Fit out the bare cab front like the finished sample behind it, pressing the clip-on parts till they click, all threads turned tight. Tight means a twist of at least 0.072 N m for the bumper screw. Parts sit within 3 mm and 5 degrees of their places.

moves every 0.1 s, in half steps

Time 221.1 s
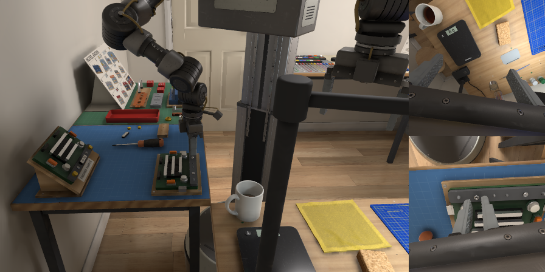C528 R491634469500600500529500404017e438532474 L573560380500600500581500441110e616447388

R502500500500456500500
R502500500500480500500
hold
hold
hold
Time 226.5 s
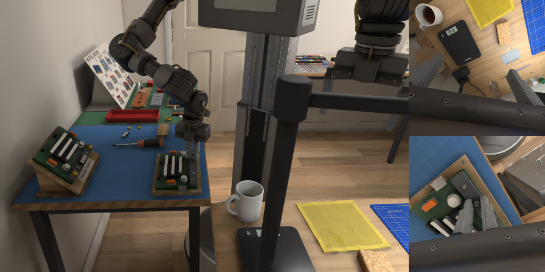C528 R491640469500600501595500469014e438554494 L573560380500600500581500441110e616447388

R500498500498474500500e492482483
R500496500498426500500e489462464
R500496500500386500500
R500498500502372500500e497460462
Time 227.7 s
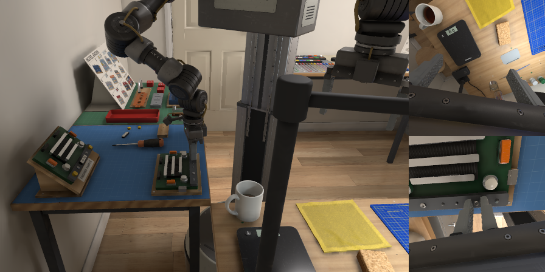C528 R491639469500600500467500594014e439537477 L573560380500600500581500441110e616447388

R498500500500370500500e501494496
R500500502500370500500e500500500
R500500500500370500500e497504503
R500500500500370500500e500498498
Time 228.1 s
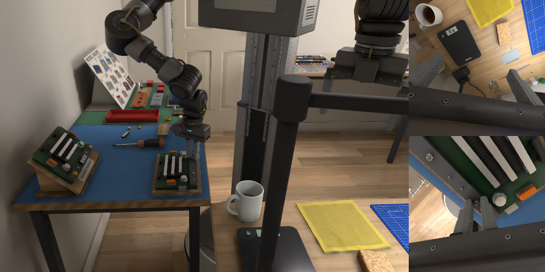C528 R491639469500600500410500544014e439536476 L573560380500600500581500441110e616447388

R500500500500370500500e500498498
R500498500500370500500e498500501
R500500500500372500500e498502501
R500500500500372500500e500500500
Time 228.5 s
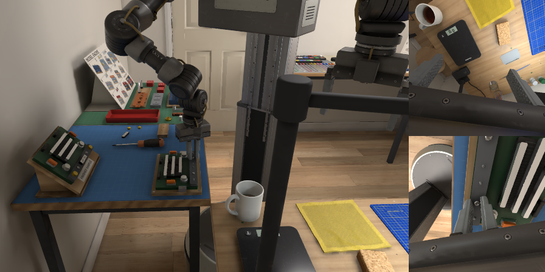C528 R491639469500600500410500457014e439536476 L573560380500600500581500441110e616447388

R500500500500370500500e500502502
R500500500500370500500e497502503
R500500502500396500486e496506507
R500500500500444500500
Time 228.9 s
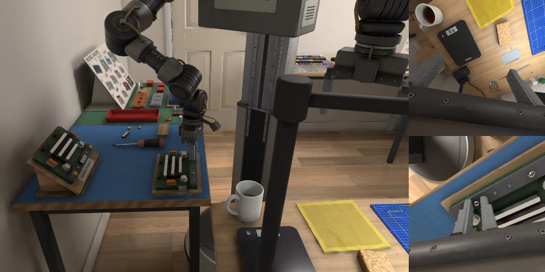C528 R491639469500600500482500402014e438537477 L573560380500600500581500441110e616447388

hold
R500500500
hold
hold
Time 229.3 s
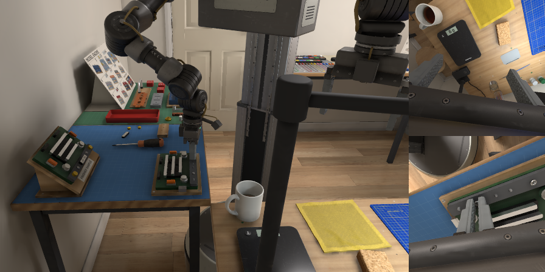C528 R491639469500600500490500400008e438537477 L573560380500600500581500441110e616447388

R500500500500528500500
R500500500500574500500
R500500500500612500500
R500500500500626500500
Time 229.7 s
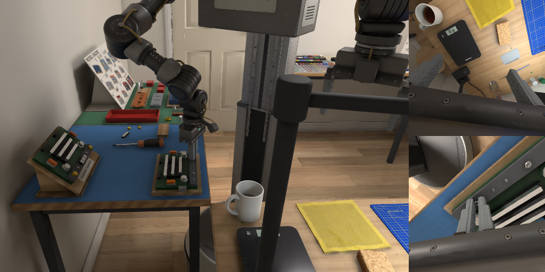C528 R491639469500600500459500409007e437540480 L573560380500600500581500441110e616447388

R500500500500630500500
R500500500500630500500
R500500500500630500500
R500500500500628500500
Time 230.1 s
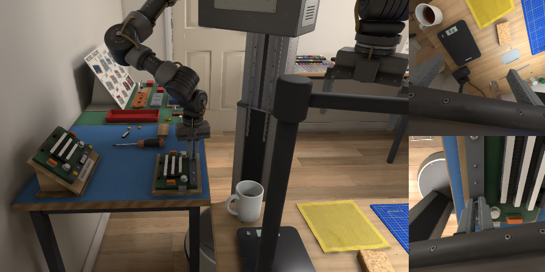C528 R491639469500600500403500475007e436547487 L573560380500600500581500441110e616447388

R500500502500628500500e500516515
R500500502500632500500e500508506
R500500502500630500500e500498498
R500500500500630500500e501496496
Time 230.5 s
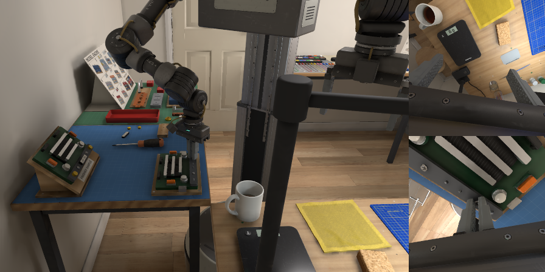C528 R491639469500600500427500568007e436550489 L573560380500600500581500441110e617447388

R500500500500630500500e502500499
R500500500500630500500e503500497
R500500500500630500500e502502500
R500500500500630500500e502500500
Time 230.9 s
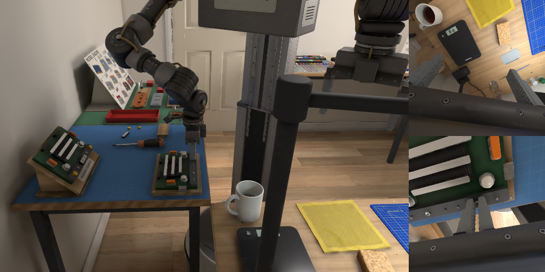C528 R491639469500600500507500600007e436550489 L573560380500600500581500441110e616447388

R500500500500630500500e502500500
R500500500500628500500e501502502
R500500500500630500500e500500500
R500500500500630500500e501504502
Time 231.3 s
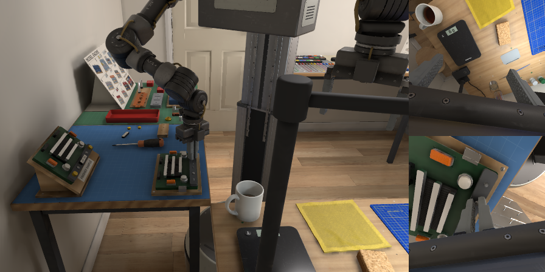C528 R491639469500600500583500556007e437550490 L573560380500600500581500441110e616447388

R500500500500628500500e500500500
R500500500500630500500e500508508
R500500500500604500500
R500500500500556500500
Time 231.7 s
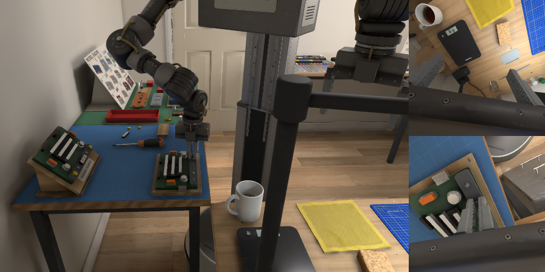C528 R491639469500600500597500477007e437551491 L573560380500600500581500441110e616447388

R500500500500518500500
hold
hold
R500500500500500500510
R500500500500500500507
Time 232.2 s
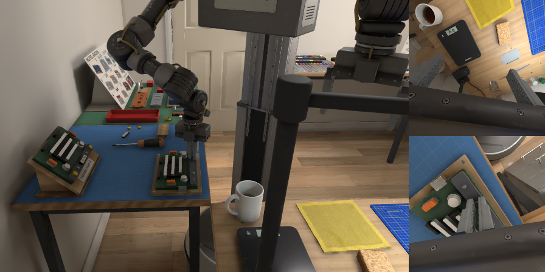C528 R491639469500600500595500469007e437552491 L573560380500600500581500441110e616447388

hold
hold
R500500500500490500500
R500500500500450500500
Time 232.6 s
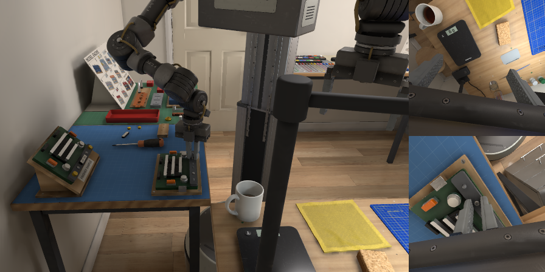C528 R491639469500600500596500471014e437552491 L573560380500600500581500441110e616447388

R500500500500404500500e496476476
R500500502500378500500
R500500500500372500500
R500500500500370500500e500466467
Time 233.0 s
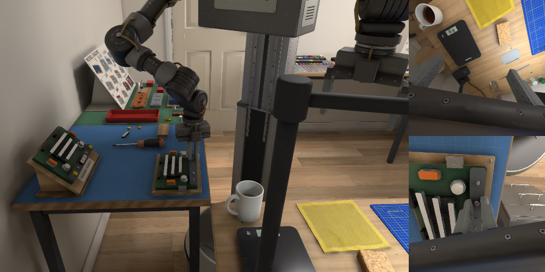C528 R491639469500600500594500533014e436547487 L573560380500600500581500441110e616447388

R500498500500370500500
R500498502500370500500
R500500500500370500500e508464467
R500500500500370500500
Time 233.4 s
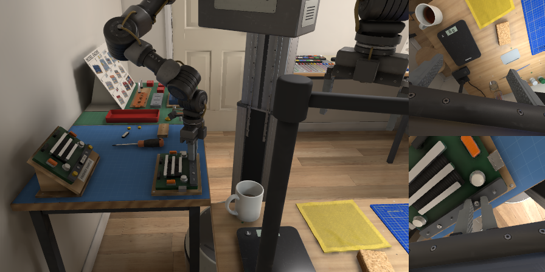C528 R491639469500600500522500598014e437540480 L573560380500600500581500441110e616447388

R500500500500372500500e511474474
R500500500502370500500e506486485
R500498500500372500500e501496496
R500498500500370500500e499502504
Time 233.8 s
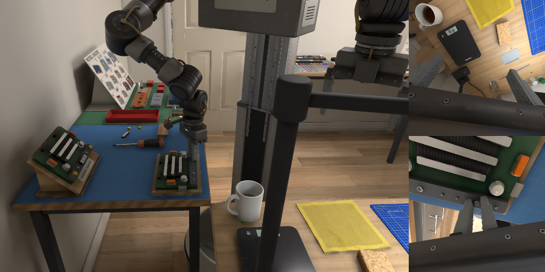C528 R491639469500600500438500578014e439536476 L573560379500600500581500441110e616447388

R500500502500372500500e499502504
R500500500500370500500e500500500
R500500500500370500500e500500498
R500500500500370500500e501496496
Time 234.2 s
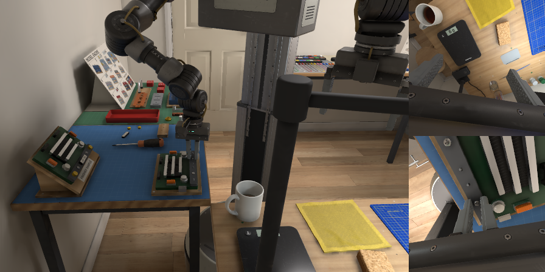C528 R491639469500600500400500500014e439537476 L573560380500600500581500441110e616447388

R500500500500372500500e500498500
R500500500500370500500e497502503
R500500500500370500500e497502503
R500500502500370500500e498500500
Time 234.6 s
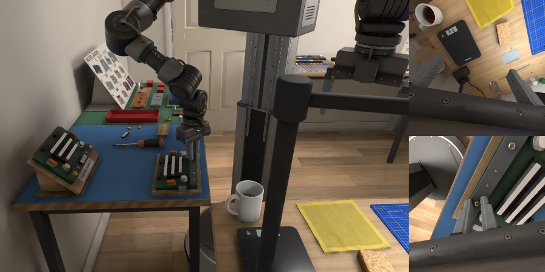C528 R491639469500600500437500422014e439537476 L573560380500600500581500441110e616447388

R500500500500378500486e497504505
R500500500500420500500
R500500500500466500500
hold
